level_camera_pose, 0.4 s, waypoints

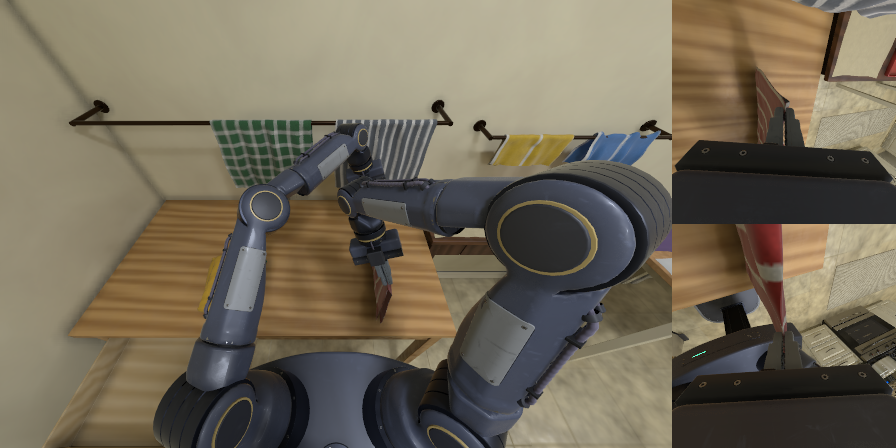R 123 501 259, 35 86 -38, 93 -38 0, 2. L 125 503 563, 38 93 0, 93 -38 0, 2. Base. Head 0 49. Camera 1597, 0 75 66, 100 0 0
R531625315535586462593462500002 L531626391538593500593462500002 B500500500 E500500

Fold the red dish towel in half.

R524633315533586462593464500000 L524634391536593500593464500002 E499500
